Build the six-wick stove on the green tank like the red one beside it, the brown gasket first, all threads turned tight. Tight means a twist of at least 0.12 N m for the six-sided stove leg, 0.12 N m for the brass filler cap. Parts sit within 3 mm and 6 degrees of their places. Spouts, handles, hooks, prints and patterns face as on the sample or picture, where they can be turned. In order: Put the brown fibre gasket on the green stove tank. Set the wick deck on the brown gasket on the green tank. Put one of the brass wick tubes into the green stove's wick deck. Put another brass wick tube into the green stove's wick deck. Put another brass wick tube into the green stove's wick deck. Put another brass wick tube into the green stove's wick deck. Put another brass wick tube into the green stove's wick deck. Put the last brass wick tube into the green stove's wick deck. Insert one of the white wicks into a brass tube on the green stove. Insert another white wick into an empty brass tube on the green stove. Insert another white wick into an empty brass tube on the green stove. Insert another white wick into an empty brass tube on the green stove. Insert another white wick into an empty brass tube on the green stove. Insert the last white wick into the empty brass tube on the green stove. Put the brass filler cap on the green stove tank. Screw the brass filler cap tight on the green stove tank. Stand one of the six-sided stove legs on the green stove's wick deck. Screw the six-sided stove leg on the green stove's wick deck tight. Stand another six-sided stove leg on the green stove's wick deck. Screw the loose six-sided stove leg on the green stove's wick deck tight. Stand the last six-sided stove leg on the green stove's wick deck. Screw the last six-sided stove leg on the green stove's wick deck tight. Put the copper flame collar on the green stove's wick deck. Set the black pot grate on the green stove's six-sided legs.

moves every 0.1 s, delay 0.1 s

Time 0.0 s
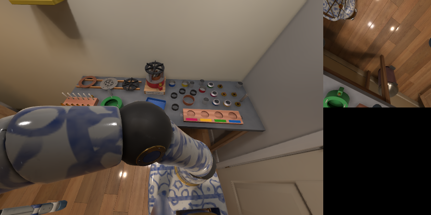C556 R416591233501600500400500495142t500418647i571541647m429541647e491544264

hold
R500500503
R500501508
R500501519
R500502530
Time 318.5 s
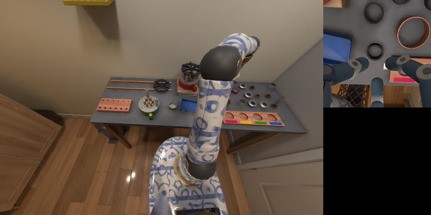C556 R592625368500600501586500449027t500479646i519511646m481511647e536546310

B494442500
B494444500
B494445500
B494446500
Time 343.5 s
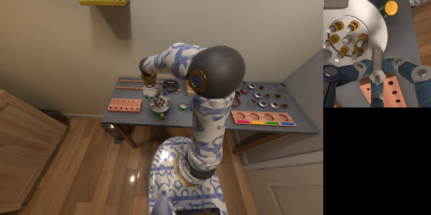C556 R484639350501600500414501449014t500485646i514508646m487508646e524537290

R500499500500560501500i482490490m514491492
R500499501500560500500i483491490
R500499500500559501500m513492492
R500499501500560501500
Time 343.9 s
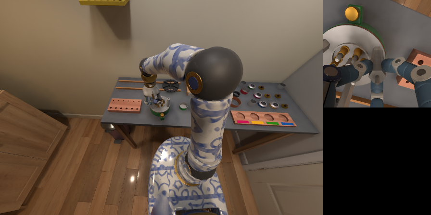C556 R484639350501600500405501532014t500485646i513507646m487507646e522537289

R500499501500560501500t500511495i484492491m512493493
R500499501500559500500
R500499500500559500500
R500499500501560500500t500511495i485492492e493500495
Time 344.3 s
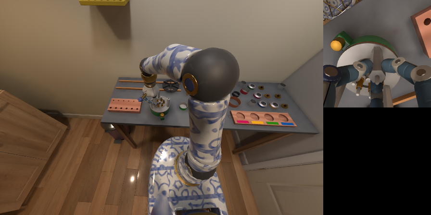C556 R484639350500600500463500593014t500485646i513507646m487507646e520537288

R500499501501559501500t500510495i486493492m511494494
R500499501500559501500
R500499501500560501500
R500499501500560500500
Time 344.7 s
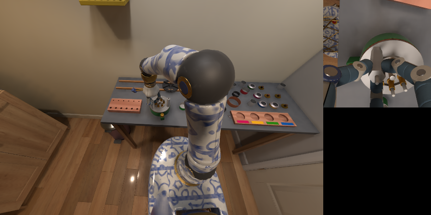C556 R484639350500600500546500589014t500485646i513507646m487507646e518537287

R500499500500559500500
R500500500500559500500
R500499500500559500500
R500499501500560500500
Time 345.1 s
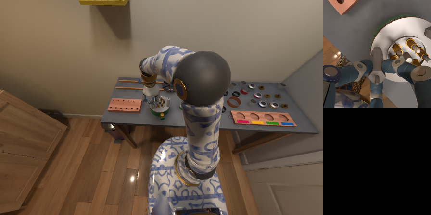C556 R484639350500600500597500522014t500485646i513508646m486507646e516537286

R500500501501555500500i486491492m512493493
R500499500501547500500
R500499500500534500500
R500500500500520500500
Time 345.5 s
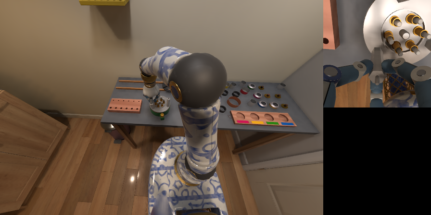C556 R484639350501600500584500446014t500485646i513508646m486507646e514537285

R500499500500509500500t500509496i488492493m511494494
Rt500510496i486491492m512494494
R500499501500501500500t500507497i490493494m508496496
hold
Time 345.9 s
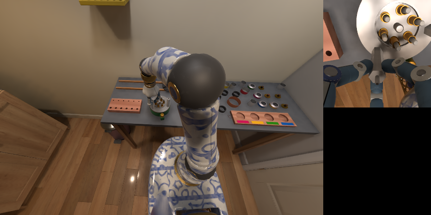C556 R484639350501600500573500431014t500485646i513508646m486507646e514537284

Rt500506497
R500500500t500503498i495496497m504498498
R500500500500499500500t500501500i499500500m501500500
R500499500500497500500t500499500i501500500m499500500
R500500500500494500500t500498500i501501500m499501500
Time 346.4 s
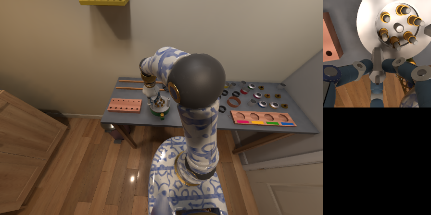C556 R484639350501600500573500432016t500485646i514509647m485508646e514537284

R500500500500486500500t500498500i502501500m498501500
R500500500500474500500t500497500i502501500m498501500
R500500500500461500500t500493500i507503500m494504500
R501500500500451500500t500493500
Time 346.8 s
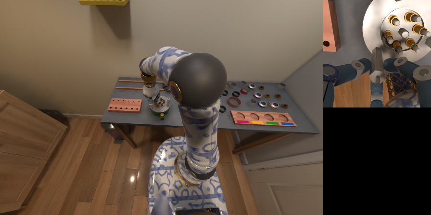C556 R483639350500600500589500455021t500482646i516510647m483509646e514537285

R501500500500446499500
R500499500500443499500i502501500
R500499500500443500500
R500500500500443500500
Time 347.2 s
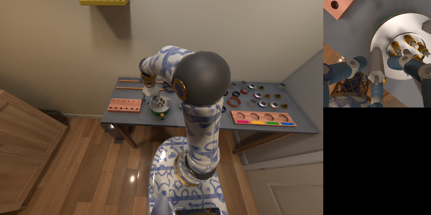C556 R484638350501600500595499532033t500476646i521512647m479512646e516537286

R500500500500444500500
R500500500500444499500
R500499500500443499500
R500499500500443500500
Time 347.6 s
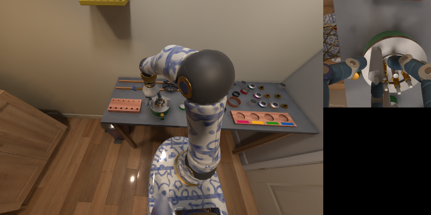C556 R484639350501600501542499591033t500476646i521512647m478512646e518537287

R500500500499443500500
R500500500500444499500
R500500500500444499500
R500500500500443500500
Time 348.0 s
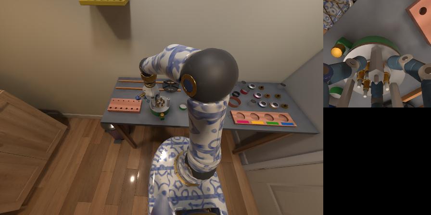C556 R483639350501600501461500592033t500476646i521512647m478512646e520537288

R500500500499443500500
R500500500500444499500
R500500500500444499500
R500500500500443499500
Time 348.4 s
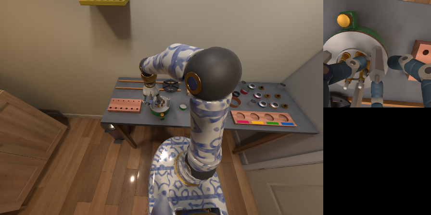C556 R484639350500600501406500534033t500476646i521512647m478512646e522537289

R500500500500443500500
R500499500500444500500
R501499500500444499500
R500500500500443499500e501500501
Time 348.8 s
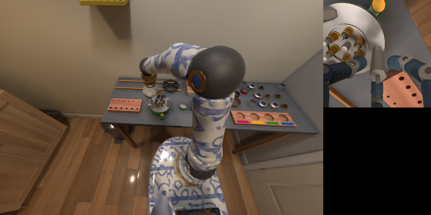C556 R483638350500600501411500454033t500476646i521512647m478512646e524537290

R500500499500447499500t500505500i495497500m505497500
R500500499500455499500m509495500
R501500500500466500500i495497500m504498500
R500500500500480500500t500505500i495497500m505497500
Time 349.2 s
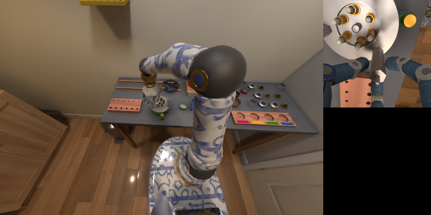C556 R484639350501600501463501407024t500480646i518510647m483510647e524537290

R500500500500490500500t500504500i496498500
Rt500501500i498499499m502499499
R500500500500500500500t500506497i490494495m510494495
R500500500500505500500t500512494i482490489m518490489
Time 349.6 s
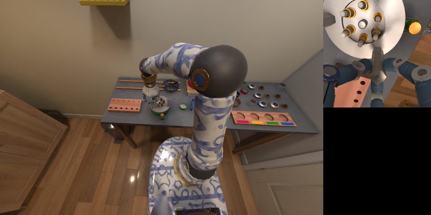C556 R484639350500600501476501403018t500483646i515509647m485508647e525537291

R500499500500514500500t500516491i477487485m523487485
R500499501500527500500t500517490i475487482m524486483
R500499501500539501500t500516491i476487484m523487484
R500499500500549501500t500515492
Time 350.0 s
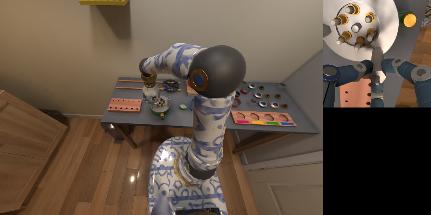C556 R484639350501600500450501413013t500486645i513507646m487507646e524537291

R500499500500555500500
R500499500500556500500
R500499501500556501500
R500499501501557501500
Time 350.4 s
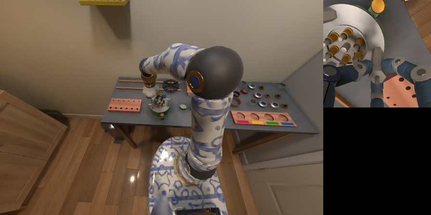C556 R484639350500600500404500473013t500486645i513507646m488507646e523537290

R500499501501558500500
R500499500500557500500
R500499501500557501500
R500499501500557501500i476489484m522488485
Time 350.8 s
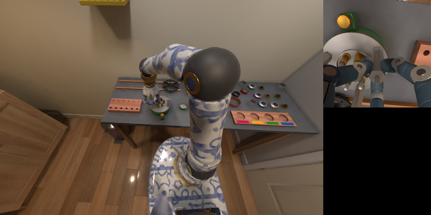C556 R484639350501600500415501553013t500485645i513506646m488507646e521537289

R500499501500557501500
R500499501500556500500
R500499500501556500500
R500499501501557501500
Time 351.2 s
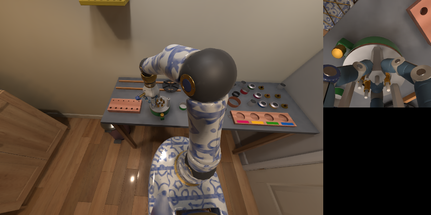C556 R484639350501600500482500598013t500485645i513506646m487507646e519537288

R500499501500557501500
R500499501500557501500
R500499501500557500500
R500499501500557500500i477490485m522488485
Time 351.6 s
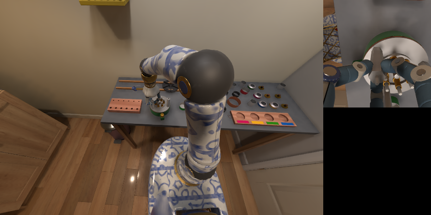C556 R484639350500600500560500580013t500485645i513507646m487507646e518537287

R500499501500557500500
R500499501501556500500
R500499501501556500500
R500499501500557500500e492501495
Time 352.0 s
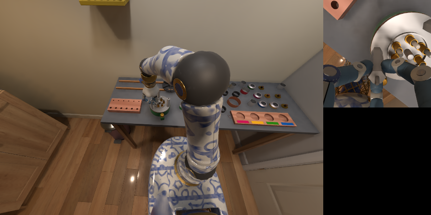C556 R484639350501600500599499510013t500486645i513507646m487507646e516537286

R500499501500553501500
R500499500500546500500
R500499500500534500500
R500499500500520500500
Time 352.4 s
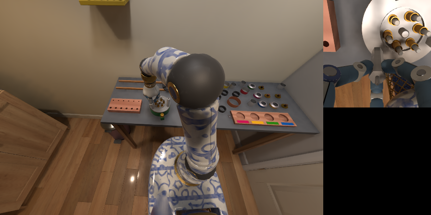C556 R484639350500600500582500442013t500486645i513507646m487507646e513537284

R500499500501509500500
hold
R500499500500501500500
hold
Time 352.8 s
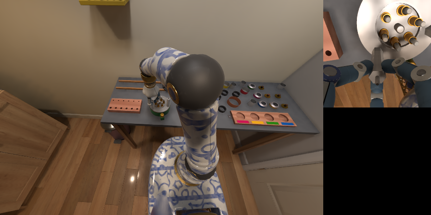C556 R484639350500600501573500432013t500486645i513507646m487507646e513537284

hold
Rt500514492m522488485
hold
R500498500
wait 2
Rt500507496i488494493m512494493
Rt500499500i499500500m501500500
Ri501500500m499500500
Rt500499500i501501500m499501500
Rt500498499i501501499m499501499
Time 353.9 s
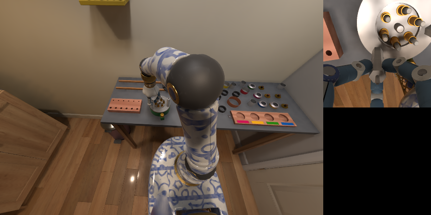C556 R483639350500600500573500432017t500484645i515509647m485508646e513537284

Rt500497499i502501499m498501499
Rt500493501i507504500m494504500
hold
Rt500495502i505503501
hold
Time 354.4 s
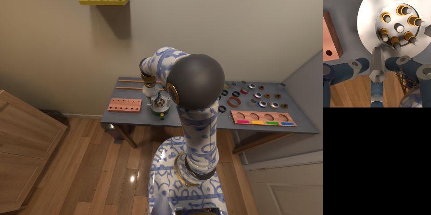C556 R483638350500600500573500432028t500478645i519511646m481511646e513537284

R500500500500499500500
Rt500499500
R500500500500497500500
R500500500500495500500
